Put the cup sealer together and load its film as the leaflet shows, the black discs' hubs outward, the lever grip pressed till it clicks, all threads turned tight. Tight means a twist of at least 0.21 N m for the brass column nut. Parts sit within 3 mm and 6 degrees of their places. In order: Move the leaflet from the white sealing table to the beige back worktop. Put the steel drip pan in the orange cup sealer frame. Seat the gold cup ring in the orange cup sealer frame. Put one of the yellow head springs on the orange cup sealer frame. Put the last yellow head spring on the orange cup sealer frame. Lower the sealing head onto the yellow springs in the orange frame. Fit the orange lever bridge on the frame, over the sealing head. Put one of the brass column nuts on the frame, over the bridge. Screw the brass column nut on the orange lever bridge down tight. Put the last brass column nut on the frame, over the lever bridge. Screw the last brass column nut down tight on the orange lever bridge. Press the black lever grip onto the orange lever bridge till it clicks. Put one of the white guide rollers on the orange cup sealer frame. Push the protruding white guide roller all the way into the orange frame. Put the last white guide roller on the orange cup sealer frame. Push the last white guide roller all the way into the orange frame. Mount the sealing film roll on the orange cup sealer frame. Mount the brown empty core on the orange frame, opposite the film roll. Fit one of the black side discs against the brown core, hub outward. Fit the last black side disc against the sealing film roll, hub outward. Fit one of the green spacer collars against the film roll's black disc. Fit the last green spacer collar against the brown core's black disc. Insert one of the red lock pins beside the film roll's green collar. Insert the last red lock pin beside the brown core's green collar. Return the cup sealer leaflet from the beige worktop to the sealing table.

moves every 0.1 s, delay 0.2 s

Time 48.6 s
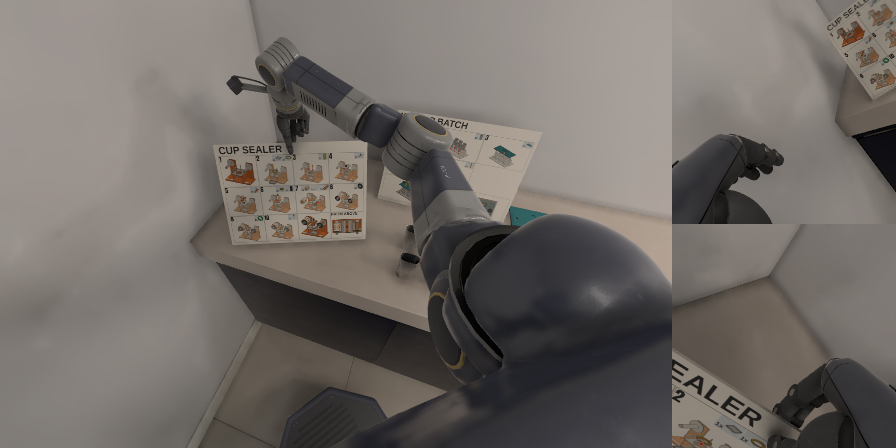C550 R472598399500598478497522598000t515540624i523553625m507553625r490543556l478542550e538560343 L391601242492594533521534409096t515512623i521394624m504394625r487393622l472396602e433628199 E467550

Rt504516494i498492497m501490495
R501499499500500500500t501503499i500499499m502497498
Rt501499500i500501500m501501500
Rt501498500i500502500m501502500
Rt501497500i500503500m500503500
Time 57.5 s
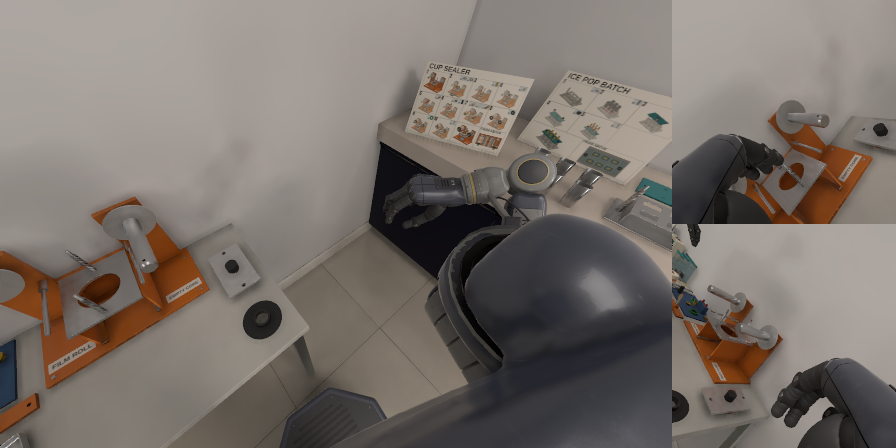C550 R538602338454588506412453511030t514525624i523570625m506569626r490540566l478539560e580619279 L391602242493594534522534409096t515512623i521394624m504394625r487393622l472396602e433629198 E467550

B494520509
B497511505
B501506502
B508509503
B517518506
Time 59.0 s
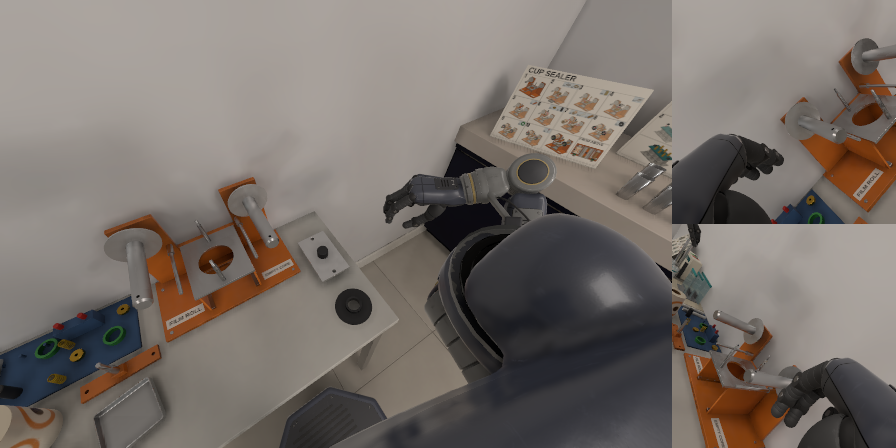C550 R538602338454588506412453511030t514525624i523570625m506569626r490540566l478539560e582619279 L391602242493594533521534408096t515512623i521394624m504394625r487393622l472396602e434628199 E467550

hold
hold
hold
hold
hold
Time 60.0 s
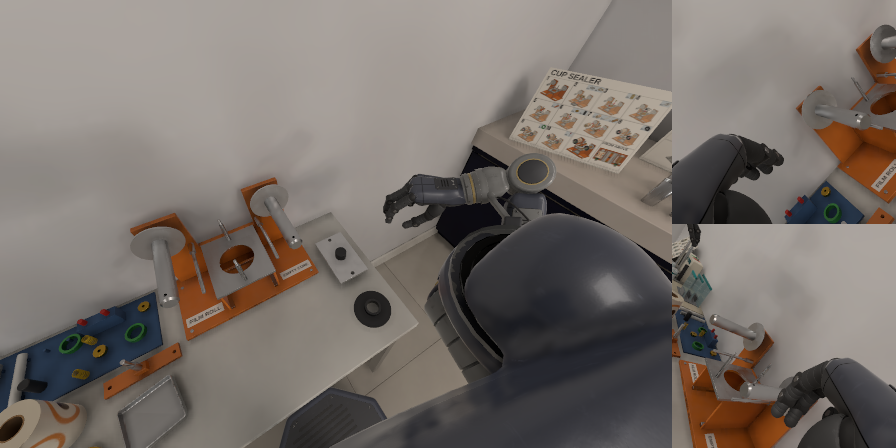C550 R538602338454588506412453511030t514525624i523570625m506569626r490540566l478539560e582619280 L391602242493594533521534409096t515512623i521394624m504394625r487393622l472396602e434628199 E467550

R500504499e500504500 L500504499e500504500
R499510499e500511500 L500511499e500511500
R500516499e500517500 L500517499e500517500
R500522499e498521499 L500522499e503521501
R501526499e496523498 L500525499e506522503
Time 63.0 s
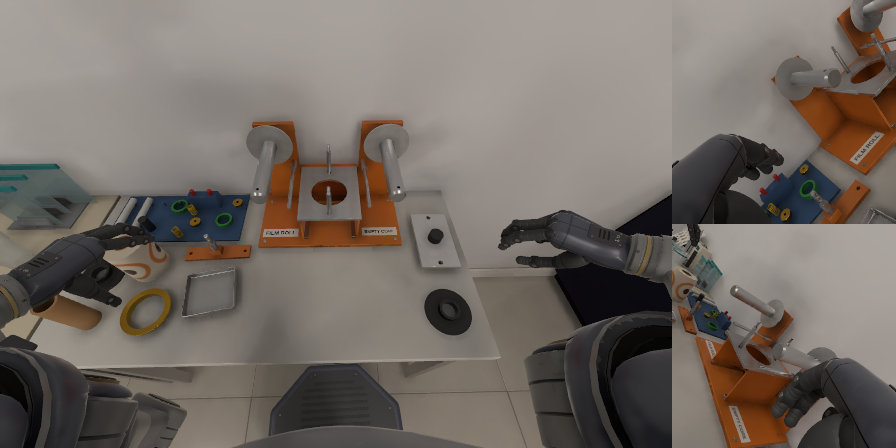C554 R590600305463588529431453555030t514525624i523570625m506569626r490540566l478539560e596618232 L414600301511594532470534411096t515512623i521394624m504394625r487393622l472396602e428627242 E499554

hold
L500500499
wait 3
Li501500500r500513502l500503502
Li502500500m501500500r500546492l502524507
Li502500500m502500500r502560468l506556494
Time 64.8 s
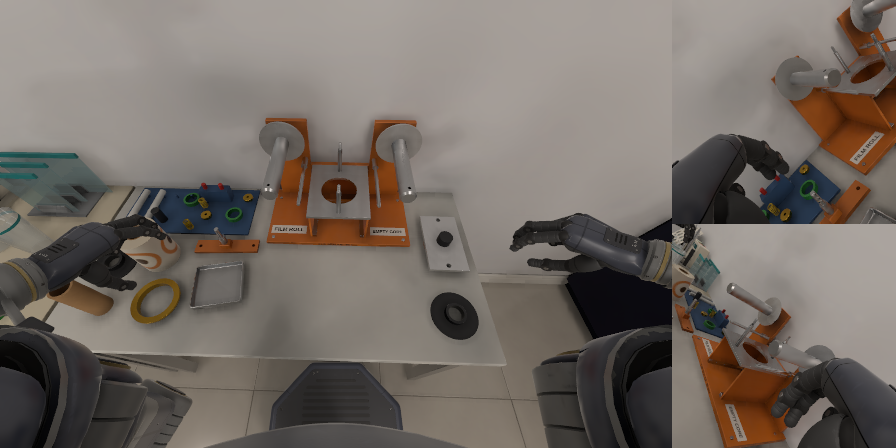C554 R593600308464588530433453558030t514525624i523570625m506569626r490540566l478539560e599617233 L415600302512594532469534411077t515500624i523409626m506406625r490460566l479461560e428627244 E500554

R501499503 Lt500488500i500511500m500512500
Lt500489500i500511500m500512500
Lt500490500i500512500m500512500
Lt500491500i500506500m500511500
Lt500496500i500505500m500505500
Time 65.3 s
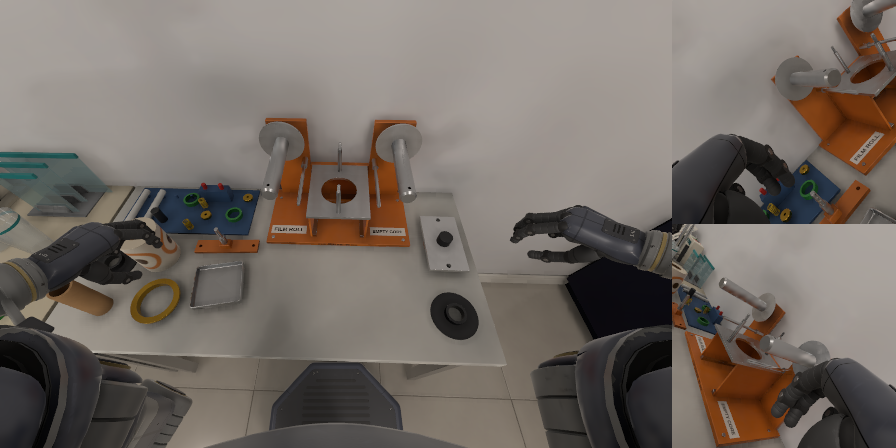C555 R594600310465588530433453558030t514525624i523570625m506569626r490540566l478539560e600616234 L415600302512594532469534411043t515482624i524425626m506424625r490460566l479461560e428627244 E500554

Lt500497500m500503500
Lt500499500
L499500499t500492499i499505499m500505499r500500498l500500498
Lt500499500i500501500m500501500r500500499l500500499
Lt500499500r500500501
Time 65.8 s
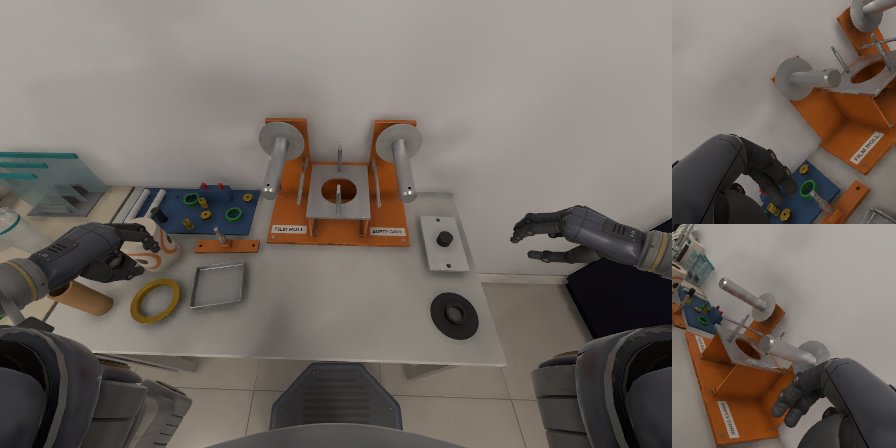C555 R594600310465588531433453558030t514525624i523570625m506569626r490540566l478539560e600616234 L415600303512594532469534411026t515474624i524433626m506433625r490460566l479461560e428627244 E500554

Lt500502500r500500501l500500501
Li500499500
L500499500
L501498502
L502497505499500500500
L502495508498499500500e487496498
L503494511497499500500e483494496
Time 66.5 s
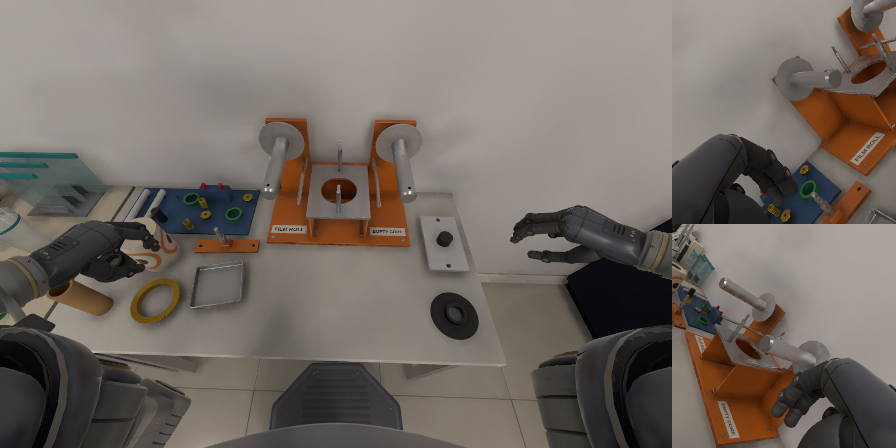C554 R594600310465588531433453558030t514525624i523570625m506569626r490540566l478539560e600616234 L416600304512594532468534411026t515474624i524433626m506433625r490460566l479461560e427627244 E500554

L505494513497499500500e481492497
L507494514497498500500e480491497
L508495515496498501500e477489497
L510497516495498501500e475486497
L512500516495497500500e474484495
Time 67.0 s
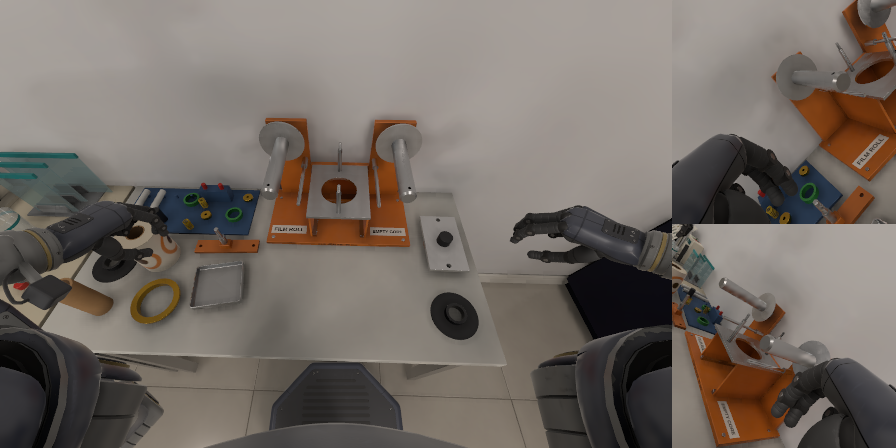C555 R594600310465588530433453558030t514525624i523570625m506569626r490540566l478539560e600616234 L419597312510596525471527408026t515474624i524433626m506433625r490460566l479461560e416622242 E500554

L513503514494496501500e473482494
L514507512493496501500e472479494
L515511511493496501500e473477493
L514516508492495501500e473474492
L512521504491494501500e474472492
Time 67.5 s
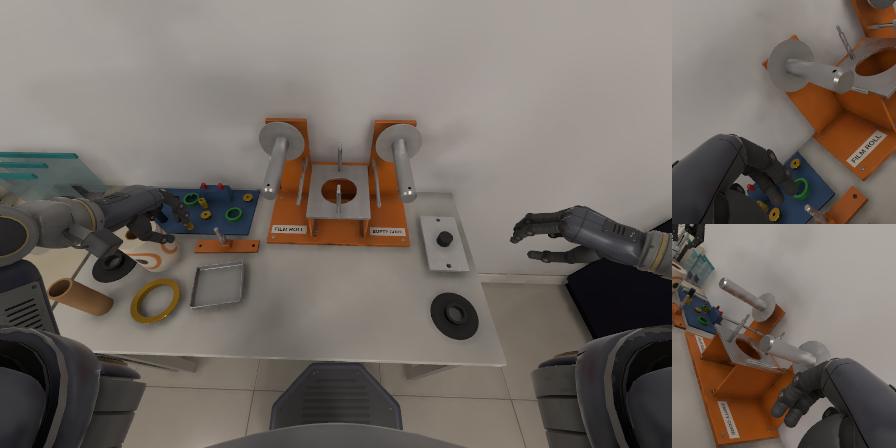C555 R594600310465588531433453558030t514525624i523570625m506569626r490540566l478539560e600616234 L426600319507599512477514404026t515474624i524433626m506433625r490460566l479461560e400610240 E500554

L510525500491494501500e476471492
L507527497491493501500e477469491
L504529493491493501500e480467492
L502531488490492501500e482468492
L498531485491492502500e485469493
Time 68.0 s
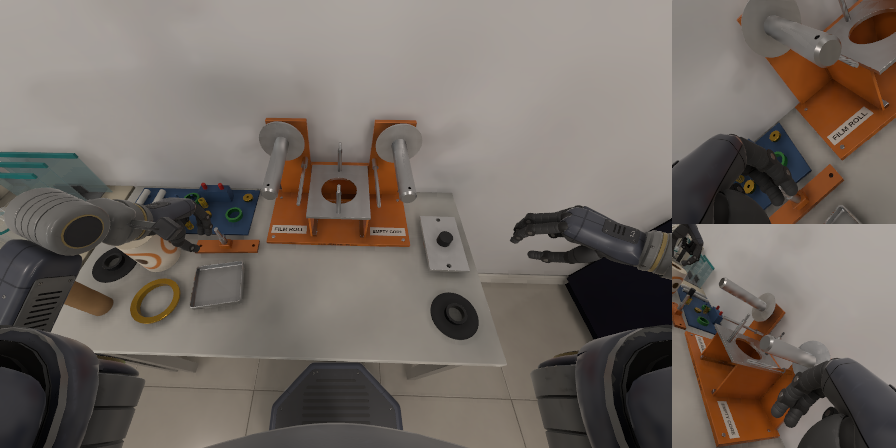C555 R594600310465588531433453558030t514525624i523570625m506569626r490540566l478539560e600616233 L431614319505600495489495401026t515474624i524433626m506433625r490460566l479461560e387593235 E500554

L496530483491492502500e487470493
L494528481492492501500e491471494
L493526480492492501500e491473494
L492522480493493501500e493475495
L492518482494494501500e495478497
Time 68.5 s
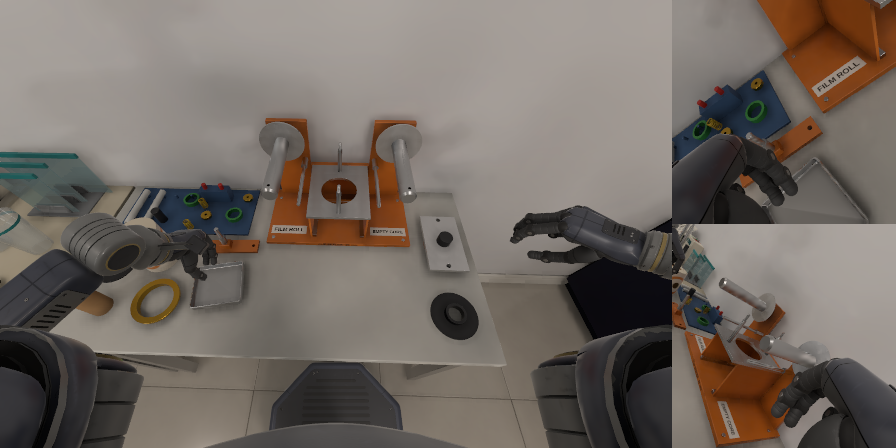C555 R594600310465588530433453558030t514525624i523570625m506569626r490540566l478539560e600616234 L429631309504597478505478403026t515474624i524433626m506433625r490460566l479461560e380577231 E500554

L493515484495494501500e496483497
L494511486496495501500e498488498
L496507489497497501500e498491498
L498504494e499495500
Le499497500
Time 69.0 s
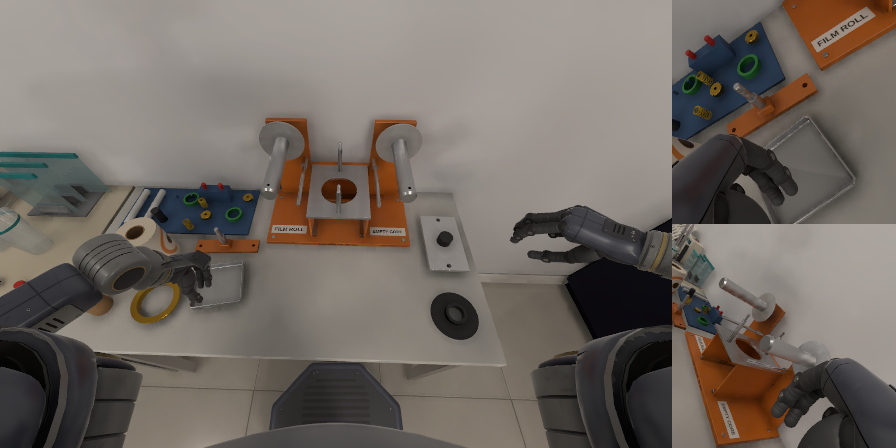C555 R594600310465588530433453558030t514525624i523570625m506569626r490540566l478539560e600616234 L425638301505595470514470406026t515474624i524433626m506433625r490460566l479461560e378569230 E500554

hold
hold
L500500499
L500501499
L500511499
L500521499
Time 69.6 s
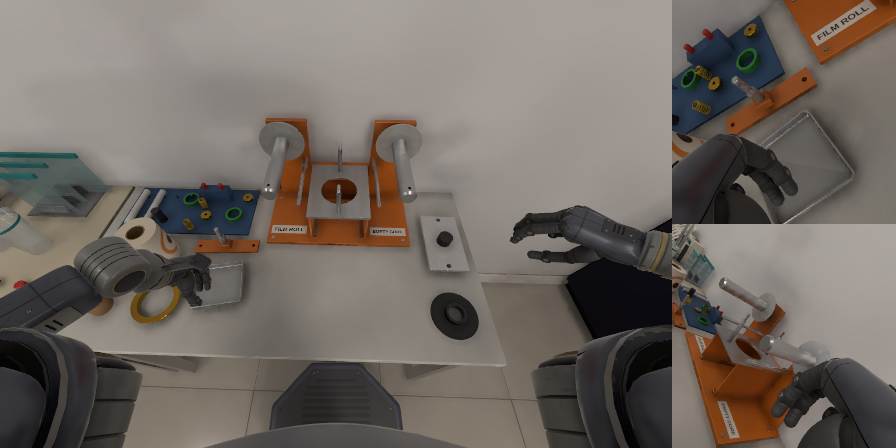C555 R594600310465588530433453558030t514525624i523570625m506569626r490540566l478539560e600616234 L425639300505595469515469406026t515474624i524433626m506433625r490460566l479461560e378568230 E500554

L500524498
L500522498
L500514499
hold
hold
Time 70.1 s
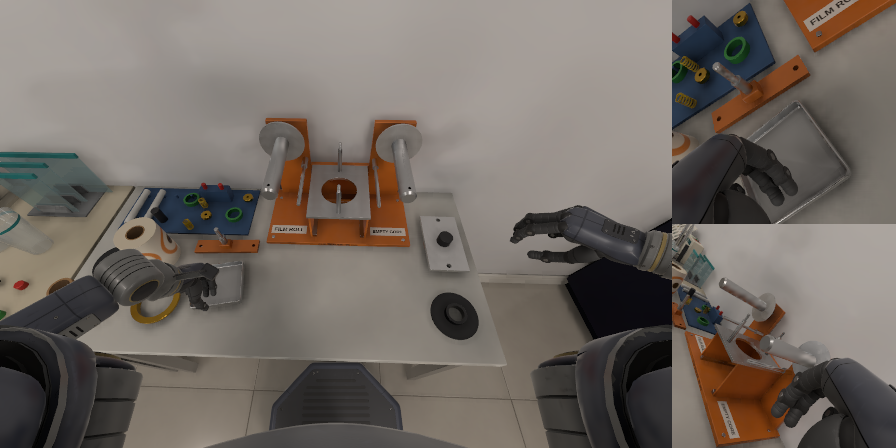C555 R594600310465588530433453558030t514525624i523570625m506569626r490540566l478539560e600616234 L425650300505595469515469406026t515474624i524433626m506433625r490460566l479461560e380575230 E500554

hold
hold
L500508499t500496500i500505500m500504500
L500516499i500506500m500505500
L499519500t500496500i500506500m500505500
L499518500t500496500i500506500m500505500
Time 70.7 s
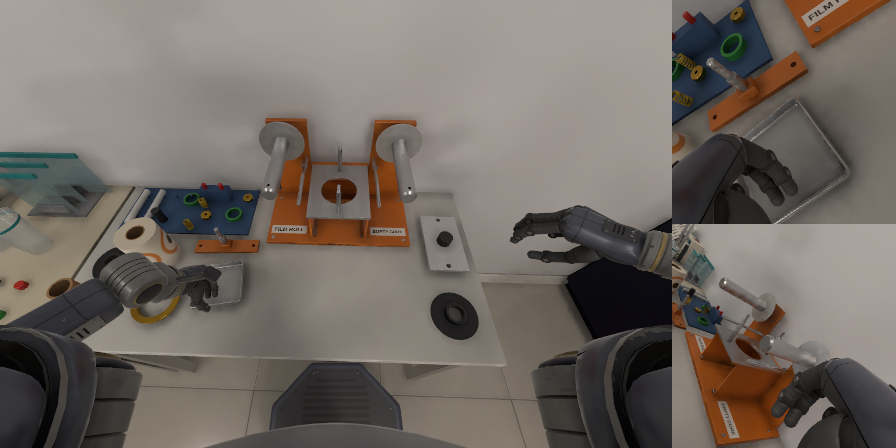C554 R594600310465588530433453558030t514525624i523570625m506569626r490540566l478539560e600616234 L425652300505595469515469406024t515473624i524434626m506434625r490460566l479461560e380576230 E500554

L500515500i500506500m501505500
L499510500t500497501i500506500m501505500e501504503
L500504499t500496500i500501499m500505499e500500502
Lt500495500m500505500
Lt500494499m500505500
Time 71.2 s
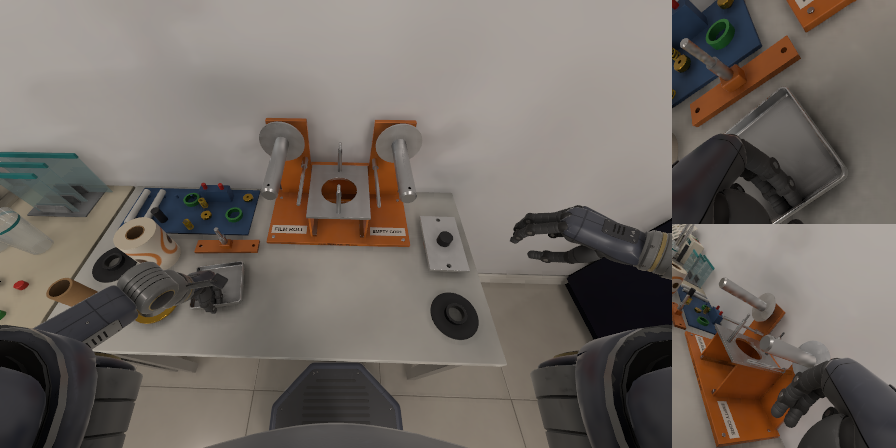C555 R594600310465588530433453558030t514525624i523570625m506569626r490540566l478539560e600616234 L425660301505595470515469406007t515467625i523447625m507444625r490460566l479461560e381580231 E500554

Lt500495500m500499500
Lt500499500m500501500
Lt500492497i500501500m499504498r500500499l500500499
Lt501485494i499505498m499509496r500500497l501500497
Lt502481492i498507497m499510494
L499499499i499506498m499510495r500500497l501499497
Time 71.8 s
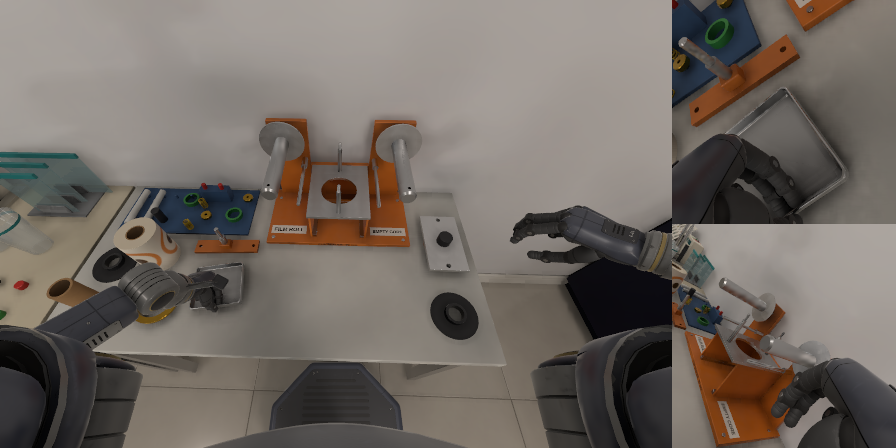C554 R594600310465588530433453558030t514525624i523570625m506569626r490540566l478539560e600616234 L425661301505595470515469406000t515462624i523446624m506446625r490460565l478461559e381580231 E500554

L500488499r500500497
L500474499m499511495r500500497l500500498
L500459499r500500497l500500498
L502450499
L512453501502500501500t501485494i498507497r500499497l500499498e493478507
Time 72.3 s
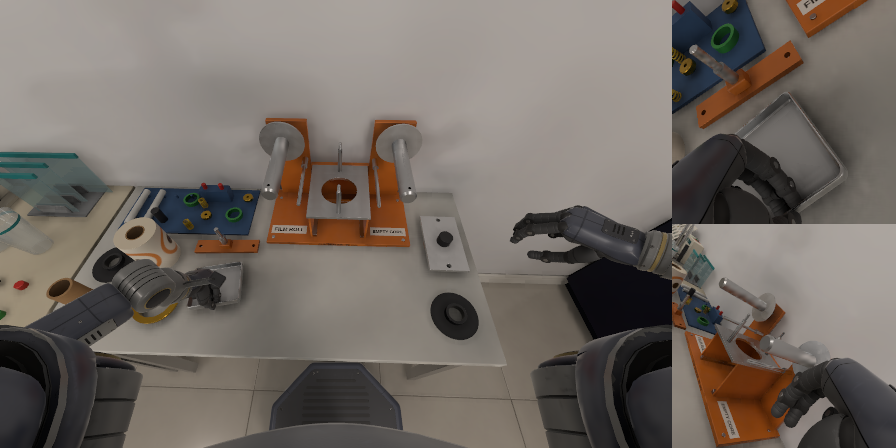C555 R594600310465588530433453558030t514525624i523570625m506569626r490540566l478539560e600616234 L425653301505595470515469406000t516460623i523446624m506447625r490460561l479460555e380575230 E500554

L525462503504501501500
L539480506507503500500
L549497508509503500500t501487495i498510496r499499499l500499498
L554504508510503501500
L554505508511504501500
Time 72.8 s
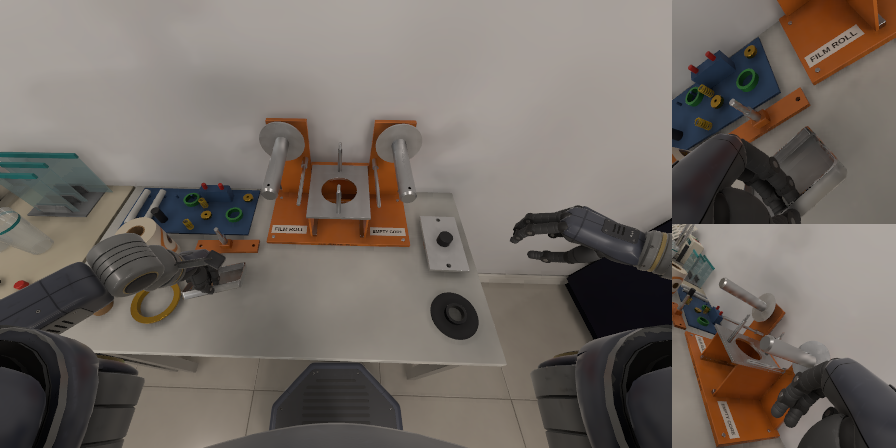C554 R594600310465588531433453558030t514525624i523570625m506569626r490540566l478539560e600616234 L438635303503597477512477403000t516459623i523444625m506447626r490459557l479459552e379575241 E500554

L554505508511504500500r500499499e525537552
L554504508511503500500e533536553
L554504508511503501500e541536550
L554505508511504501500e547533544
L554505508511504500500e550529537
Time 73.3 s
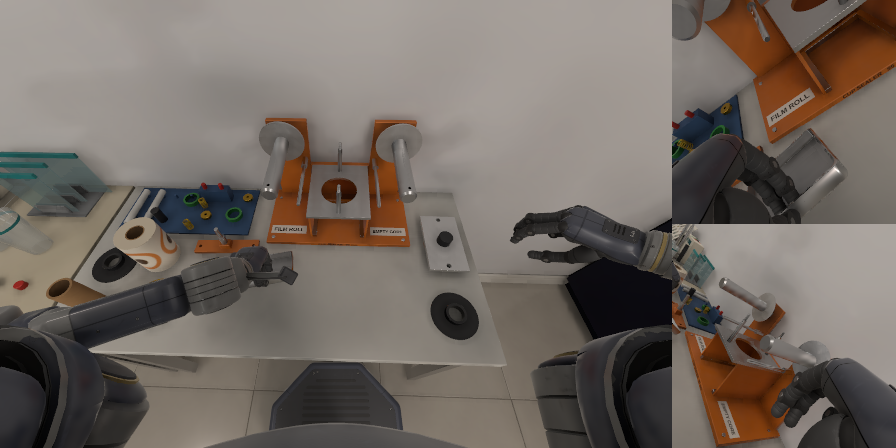C555 R594600310465588530433453558030t514525624i523570625m506569626r490540566l478539560e600616233 L468638309501600497506497400000t516459623i523444625m506447626r490458556l478458551e395596270 E500554

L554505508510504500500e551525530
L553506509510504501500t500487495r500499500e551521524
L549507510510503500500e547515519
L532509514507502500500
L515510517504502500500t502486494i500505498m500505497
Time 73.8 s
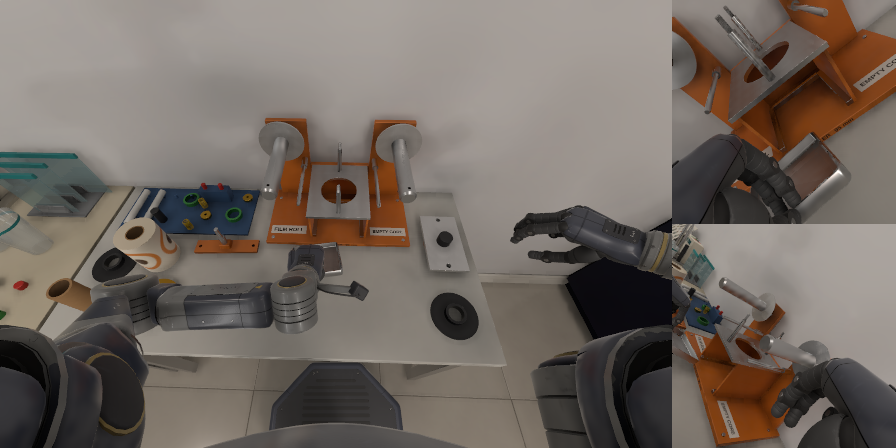C555 R594600310465588530433453558030t514525624i523570625m506569626r490540566l478539560e600616233 L497641315500599516500516401000t516457622i522448624m505451624r490457556l478458551e422609286 E500554

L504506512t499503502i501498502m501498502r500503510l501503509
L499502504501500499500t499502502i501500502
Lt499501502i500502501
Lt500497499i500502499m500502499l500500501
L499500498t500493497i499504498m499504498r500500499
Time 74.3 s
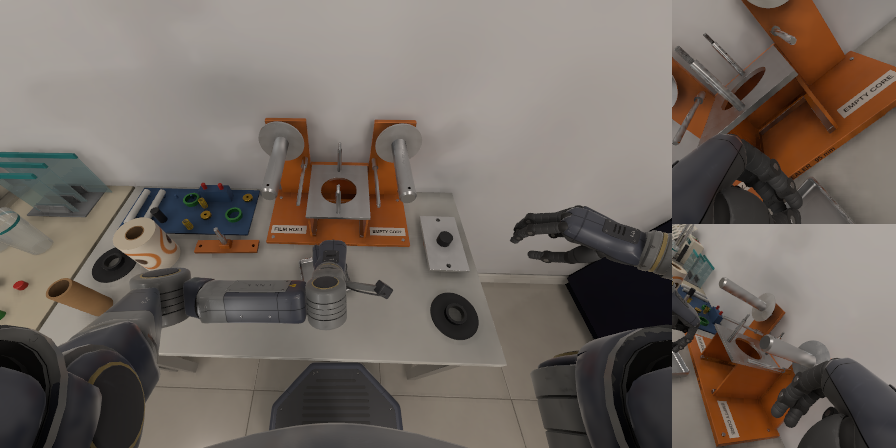C555 R593600310465588530433453558030t514525624i523570625m506569626r490540566l478539560e600616233 L504644321500598521498521402000t516458624i524447626m506450625r490460565l479461559e425610287 E500554

L496503491502497497500t500499498i500499499m500499499
L493506483504493495500t499509500i500491500m500489500r500499500
L491509476506490493500t499516501i501487500m500485500r500500501l500500501
L490510473506488492500i500488501m500486501
L491509476506489492500t500509501
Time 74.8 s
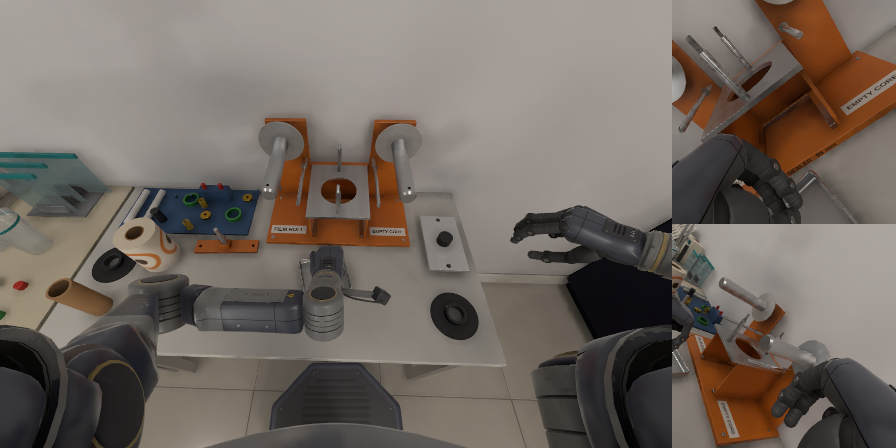C555 R593600310464588530434453558030t514525624i523570625m506569626r490540566l478539560e600616233 L502646317503597525506525403003t516462623i524442625m506444625r490460565l479461559e423613282 E500554

L493508481505492494500m500496500
L496505489502495497500i500499500
hold
L499500499500500500500
hold
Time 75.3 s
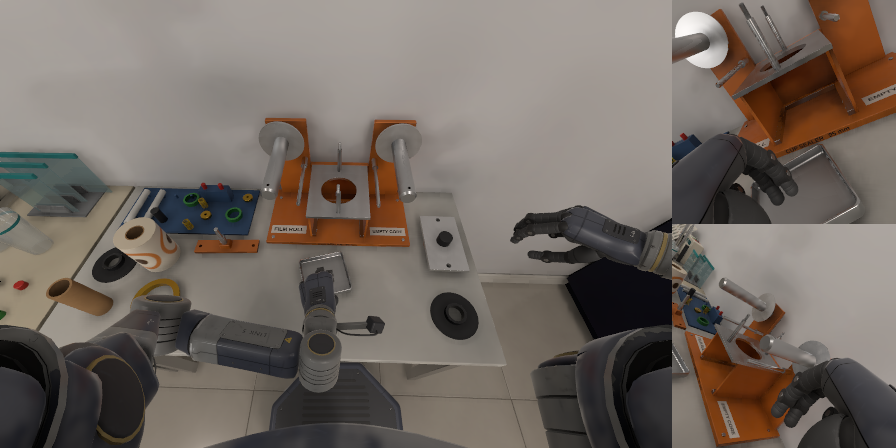C555 R594600310464588531434453558030t514525624i523570625m506569626r490540566l478539560e600616234 L499650308509594534523531408026t515474625i524433626m506433625r490460566l479461560e423616277 E500554

L499499499
hold
hold
L499508499t500494500i500506500m500504501e500498503
L499517499
L498520500t500494500i500506500m500505500
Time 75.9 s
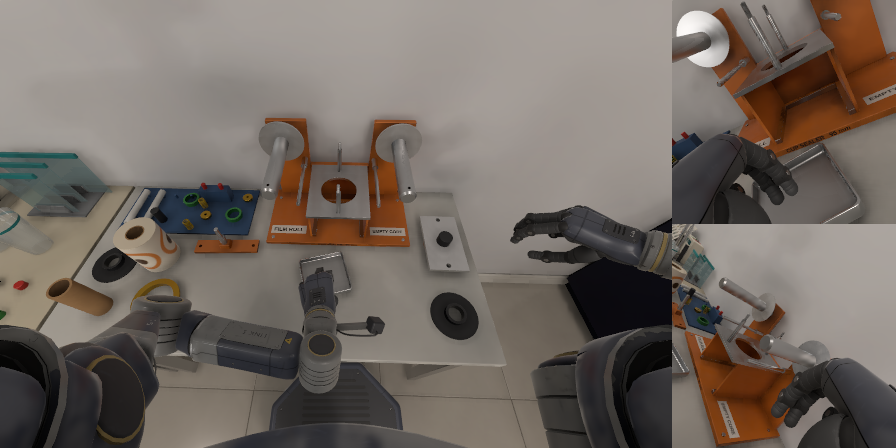C555 R593600310465588531433453558030t514525624i523570625m506569626r490540566l478539560e600616233 L499651307509594534523531408026t515474625i524433626m506432625r490460566l479461560e423616278 E500554

L498518500t500495500i500506500m500506500
L499514499t500495500i500506500m500506500
L499509499t500495500i500507500m500506500
L499504499500501500500t500495499i500507499m500506499
Lt499495499i499502499m500506499
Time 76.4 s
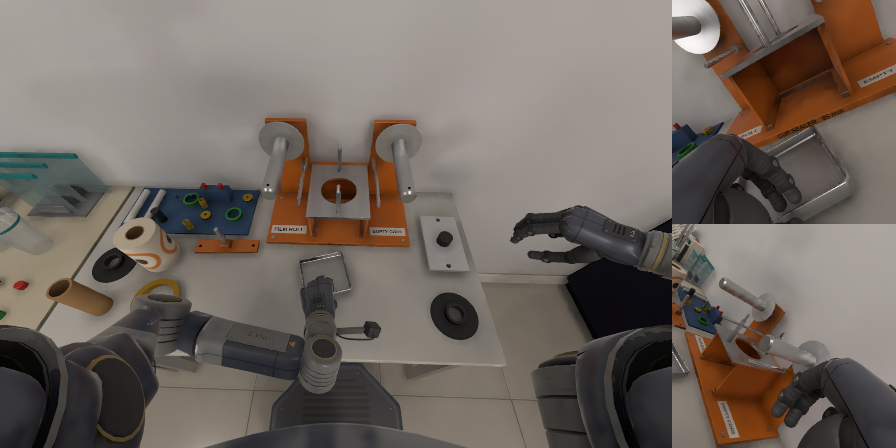C555 R593600310465588530433453558030t514525624i523570625m506569626r490540566l478539560e600616233 L499660308509594534523531408007t515464625i524443626m506441626r490460566l479461560e423616277 E500554

Lt500499499i499503499m500501499
L499500499t501492497i498506498m500502498r500500499l500499499
Lt502485495i498510497m500505497r500500497l501500497
Lt502480492i497511495m499508496l501500497
Lm499507497r500500497l501499497
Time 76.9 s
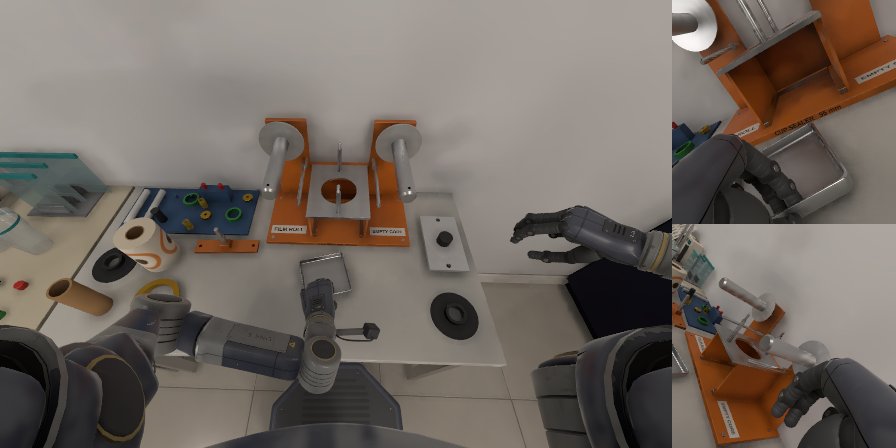C555 R593600310464588530434453558030t514525624i523570625m506569626r490540566l478539560e600616233 L499661307510594534523531408000t516461624i524447626m506446624r490460565l479461559e423615278 E500554

Lt502482493i498511496r500500497l501500497
L499498499i498511496r500500497l500500498
L499490499r500500497l500500498
L500480500
L501470501499501500500r500499497l500499498
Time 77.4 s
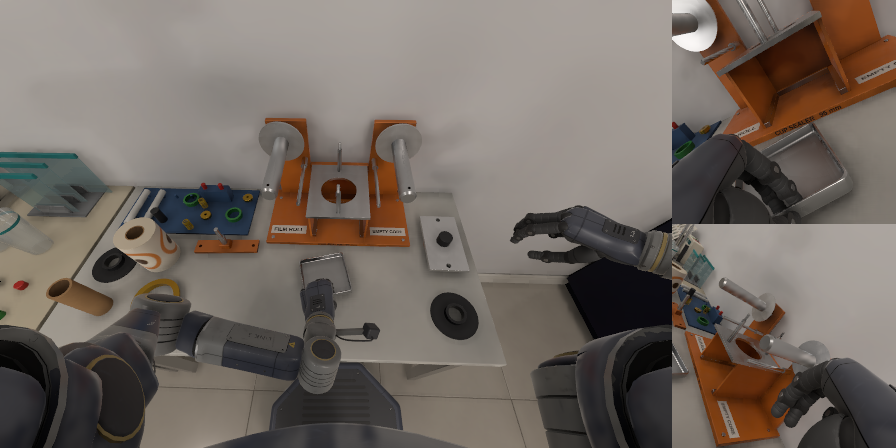C555 R593600310465588530434453558030t514525624i523570625m506569626r490540566l478539560e600616233 L498659307509594534523531408000t515460624i523447626m506447625r490460560l479461554e423615278 E500554

L501463504498504500500
L504469510497508500500
L506479515496512499500i498512495m500508496r499499499l500499499
L508488520495514499500e485481514
L507493522495514499500e485480514
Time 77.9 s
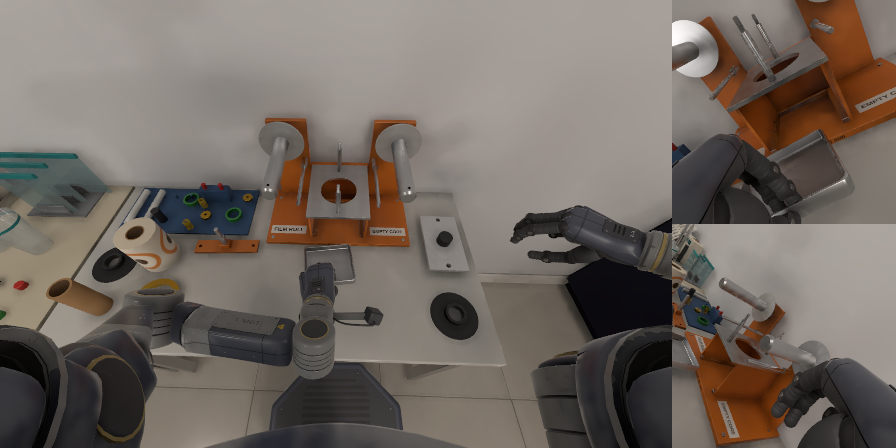C555 R593600310465588531434453558030t514525624i523570625m506569626r490540566l478539560e600616233 L501644312513595527512526404000t515460624i524447626m506446625r490459557l478459552e419612281 E500554

L505499521497509499500i497511496r500499499l500499499
L502504517499504499500
L500503509
hold
hold
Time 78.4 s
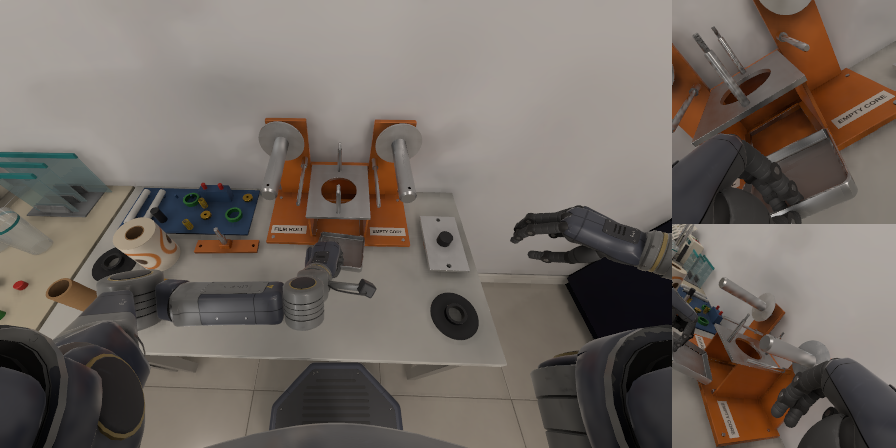C555 R593600310465588530434453558030t514525624i523570625m506569626r490540566l478539560e600616233 L503644321518597519498520402000t515460624i525447626m506446625r490458556l478458551e415606285 E500554

L500500499501500500500
hold
hold
L499498499500496500500
L500498499500492500500
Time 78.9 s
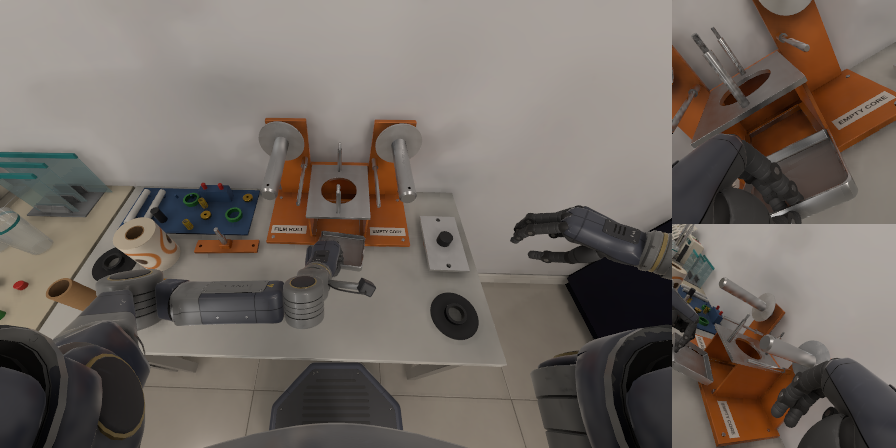C555 R593600310465588530433453558030t514525624i523570625m506569626r490540566l478539560e600616233 L504644321517596520498521402000t515460624i525447626m506446625r490458556l478458551e415606285 E500554

L500499499500491500500
L500500499500492500500
hold
hold
R499499499
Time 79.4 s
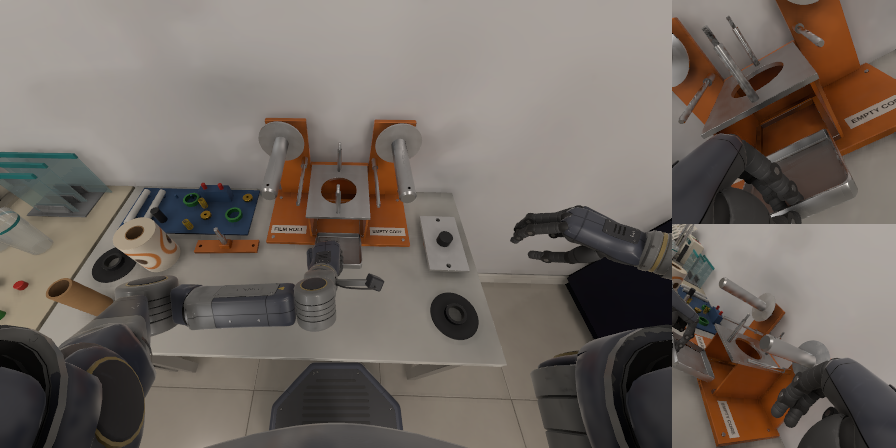C555 R593600310465588530434453558030t514525624i523570625m506569626r490540566l478539560e600616233 L504644321515597521511520403000t515460624i525447626m506446625r490458556l478458551e421610284 E500554

L499499499
L499499500501500500500
L499500504502499501500
L498503508502499501500
L498504511502500501500e499496504
L498503513502500501500e499495506
